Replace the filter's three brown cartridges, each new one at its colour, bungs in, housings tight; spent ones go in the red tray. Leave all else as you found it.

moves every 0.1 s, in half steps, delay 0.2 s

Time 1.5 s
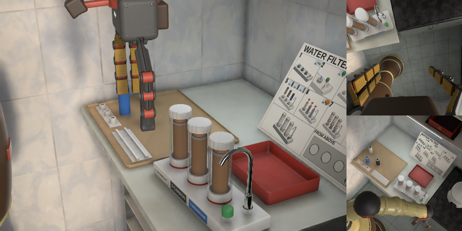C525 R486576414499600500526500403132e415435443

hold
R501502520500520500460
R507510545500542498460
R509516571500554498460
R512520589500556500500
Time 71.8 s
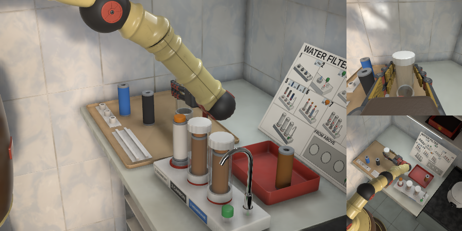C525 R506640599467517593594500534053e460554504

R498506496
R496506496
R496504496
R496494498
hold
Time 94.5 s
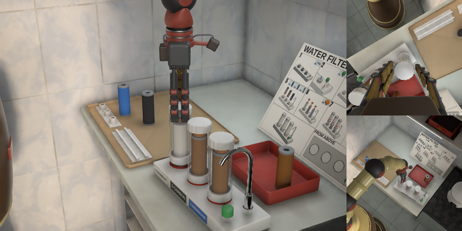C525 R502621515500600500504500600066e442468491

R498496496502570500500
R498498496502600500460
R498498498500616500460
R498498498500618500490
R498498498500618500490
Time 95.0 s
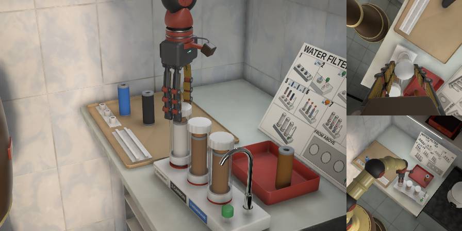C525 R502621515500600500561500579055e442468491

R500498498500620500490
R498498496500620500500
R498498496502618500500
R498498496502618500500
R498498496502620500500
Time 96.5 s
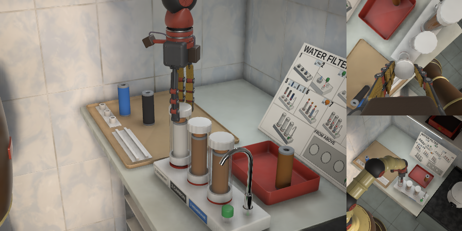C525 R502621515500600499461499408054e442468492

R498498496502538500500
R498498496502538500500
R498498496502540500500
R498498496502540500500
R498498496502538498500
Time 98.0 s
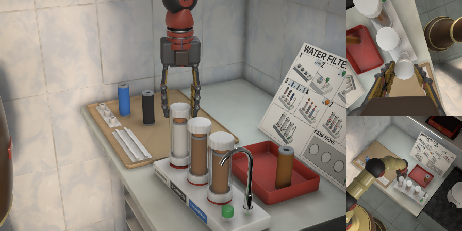C525 R502621515499600500400499494054e442468491

R496498498500540498500
R496498498500540498500
R498498498500538498500
R498498498500538498500
R498498498500540498500
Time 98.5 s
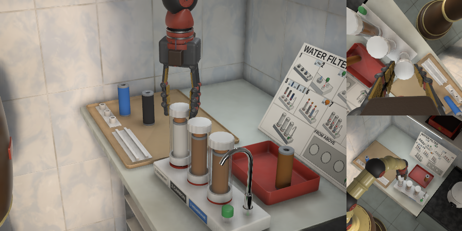C525 R502621515499600500405499531054e442468491

R498498498500540498500
R498498498500538498500
R498498498500538498500
R498498498500536498500
R498498498500524498500
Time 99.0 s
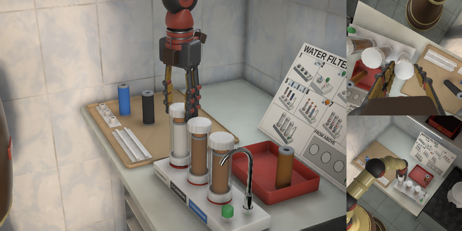C525 R502621515499600500422499563054e442468491

hold
hold
R498498498500496498514
R498498498500490498512
R498498498500476498500
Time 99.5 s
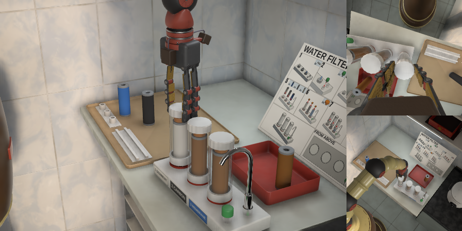C525 R502621515499600500432499573054e442468491

R498498498500456498500
R498494496500426500500
R498496496500398500500
R498496496500384500500
R498496498500382500500
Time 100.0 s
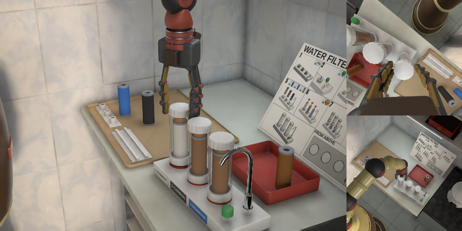C525 R502621515500600500407500536066e442468492

R500496498500382500500
R498496498500382500500
R498496496500382500500
R498496496500382500500
R500498496500382500500
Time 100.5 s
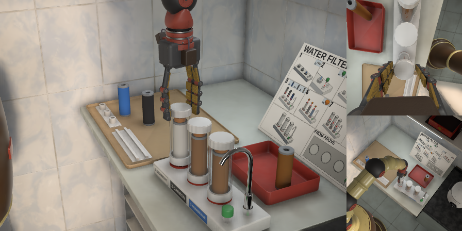C525 R502622515500600500426499433066e442468492

R500498498500382500500
R500496498500382500500
R498496498500382500500
R498496498500382500500
R498496498500382500500
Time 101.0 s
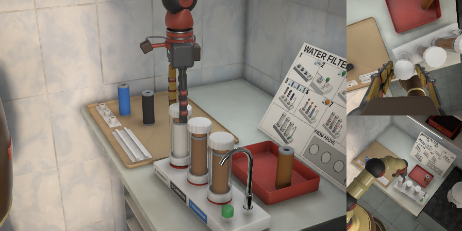C525 R502622515500600499527499404066e442468492

R498496498500382500500
R498498498500382500500
R500498498500382500500
R500496498500384498500
R498496498500384498500
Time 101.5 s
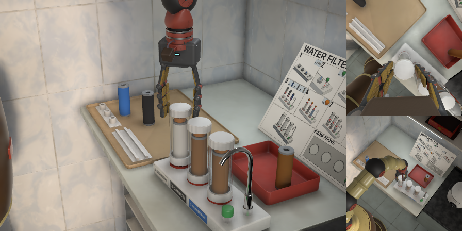C525 R502622515500600499598500481066e442468492

R496496498500382500500
R496496498500382500500
R498496498500382500500
R498498498500382500500
R498498498500390500500
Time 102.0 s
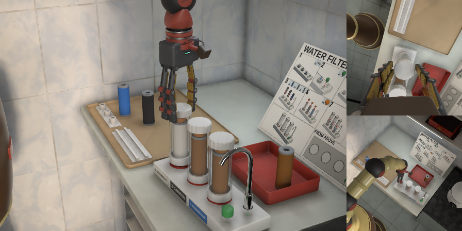C525 R502621515500600500561500579066e442468492

R498496498500432500500
R498496498500476500500
Re490518495
Re490518495
hold
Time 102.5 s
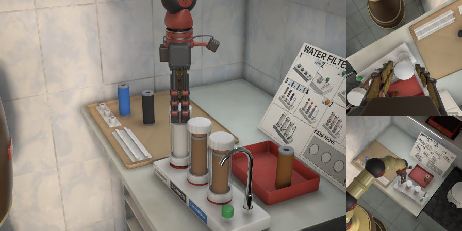C525 R502622515500600500501500600066e442468492

hold
R498496496500504500460
R498498496500508500460
R500498498500520500460
R498496498502538500500
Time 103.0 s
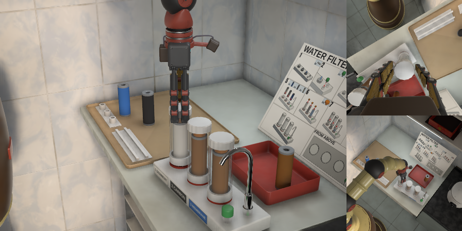C525 R502622515500600500504500600066e441469491

R498496498502570500500
R498496496500600500500
R500498496500616500460
R500498496500618500490
R500498496500618500490
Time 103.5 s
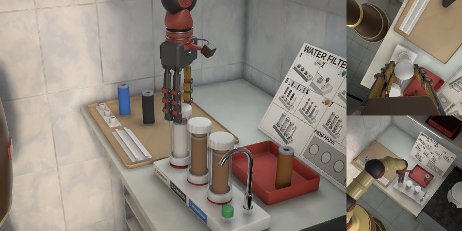C525 R502622515500600500561500579055e441469491

R500498496500620500490
R500498496500620500500
R498498496500618500500
R498498496502618500500
R498498496502618500500
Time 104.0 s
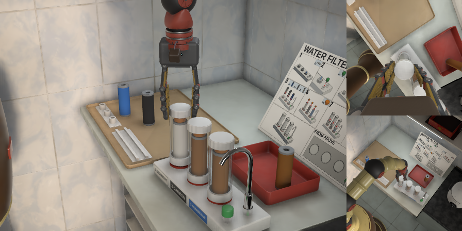C525 R502622515500600499598500480054e441469491

R498498496500620500500
R498498496500620500500
R498498496502618500500
R498498496502612500500
R498498496502586500500
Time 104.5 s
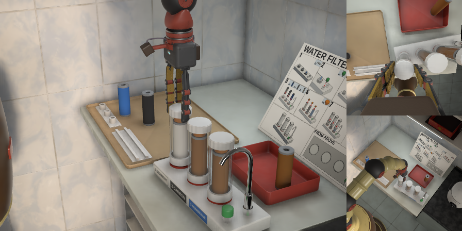C525 R502622515500600499525499403054e441469491

R498496496502556500500
R498496496502542500500
R498496496502540500500
R498496496502540500500
R498496496502540500500
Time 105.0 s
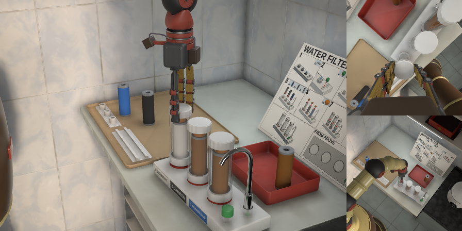C525 R502622515499600499461499408054e442469491

R498496496502538500500
R498496496502538500500
R498496496502540498500
R498496496500540498500
R498496496500538498500
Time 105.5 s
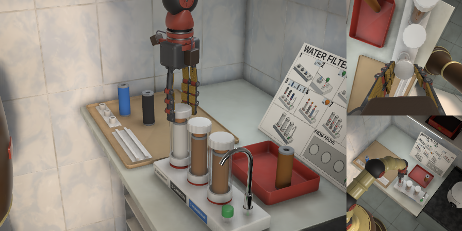C525 R502622515499600500430499428054e442469491

R498496496500538498500
R498496496500540498500
R498496496500540498500
R498496496500538498500
R498496496500538498500
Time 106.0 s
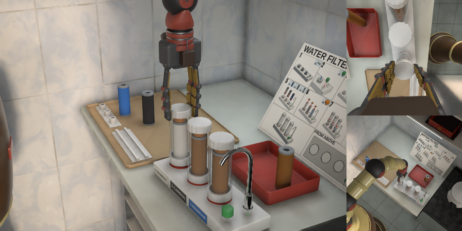C525 R502622515499600500409499459054e442469491

R498496496500538498500
R498496496500540498500
R498496496500540498500
R498496496500538498500
R498496496500538498500
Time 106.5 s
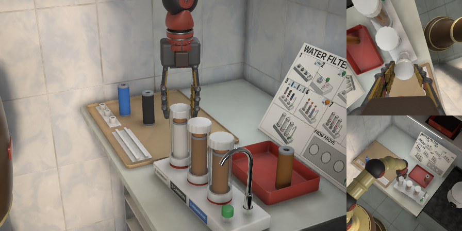C525 R502622515499600500400499494054e442469491

R498496496500540498500
R498496496500540498500
R498496496500538498500
R498496496500538498500
R498496496500538498500
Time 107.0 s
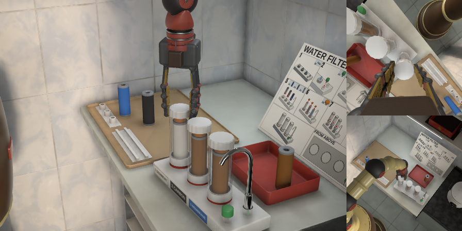C525 R502622515499600500405499531054e442469491

R498496496500540498500
R498496496500540498500
R498496496500538498500
R498496496500536500500
R498496496500522500500
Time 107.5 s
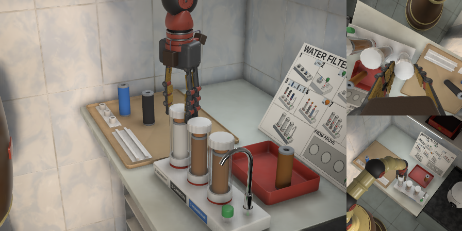C525 R502622515499600501422499563054e442469491

hold
hold
R498496498500498500515
R498496498500492500512
R498496498500476500500
R498496496500456500500
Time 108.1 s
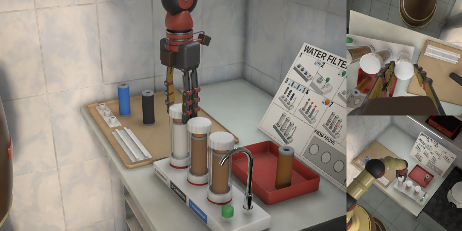C525 R502622515500600501432499573054e442469491

R498496496500428498500
R498498498500404498500
R498498498500392500500
R498496498500390500500
R500496496500390500500
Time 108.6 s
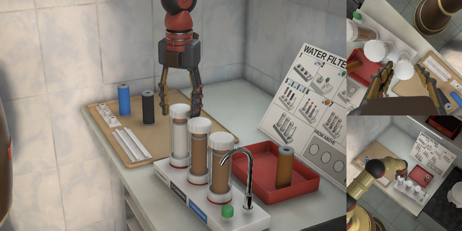C525 R502622515500600501404500529066e442469491

R498496496500390500500
R498496496500390500500
R498496498500390500500
R498498498500392498500
R498498498500392498500
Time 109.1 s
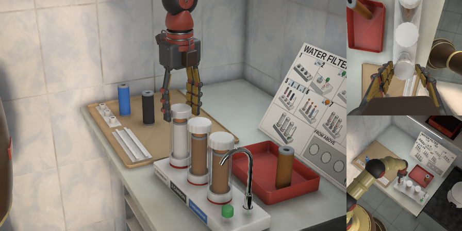C525 R502622515499600500426500432066e442469491

R498496496500390500500
R500496498500390500500
R500496498500392500500
R498496498500392500500
R498496498500390498500
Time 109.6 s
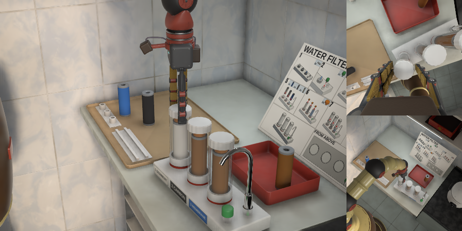C525 R502622515500600500520500402066e442469491

R498498498500390498500
R498496498500390500500
R500496498500390500500
R500496498500392498500
R498498498500398498500
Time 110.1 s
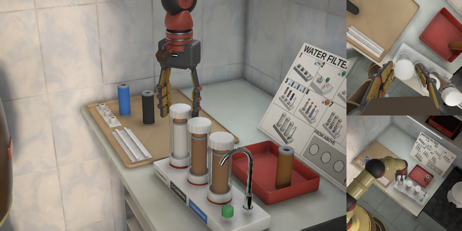C525 R502622515500600500594500466066e442469491

R498496498500436500500
R498496498500478500500
hold
hold
R498496498500504500460
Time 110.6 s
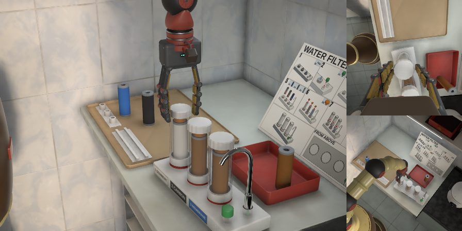C525 R502622515500600500594500535066e442469491

R496498498500510500460
R498498498500522500460
R498496498500536500500
R498496496500568500500
R498498496500598500460
